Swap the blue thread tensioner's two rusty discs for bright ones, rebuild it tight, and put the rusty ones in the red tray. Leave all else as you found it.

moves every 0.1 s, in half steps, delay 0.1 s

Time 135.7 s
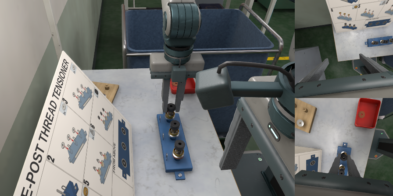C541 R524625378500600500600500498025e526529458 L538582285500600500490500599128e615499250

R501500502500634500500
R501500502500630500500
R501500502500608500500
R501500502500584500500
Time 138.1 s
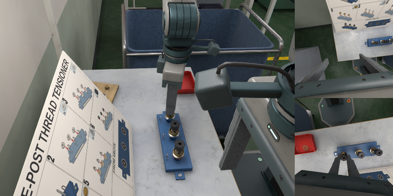C541 R524625378500600500480500402024e530518453 L538582285500600500490500599128e615500250

hold
R503498501500508500500
R503498501500518500500
R503498501500526500500
R503498501500530500500
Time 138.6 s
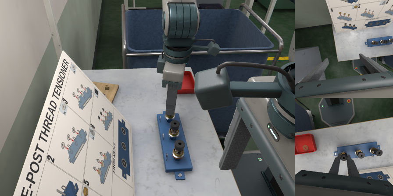C541 R524625378501600500478501403024e530518453 L538582285500600500490500599128e615500250

R501498502500532500500
R501498502500532500500
hold
R503498501498514501500
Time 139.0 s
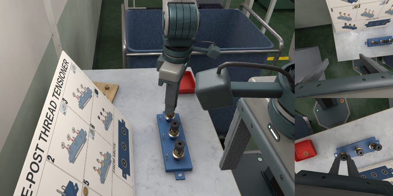C541 R524625378501600500462501408024e530517453 L538582285500600500490500599128e615500250

hold
hold
hold
hold
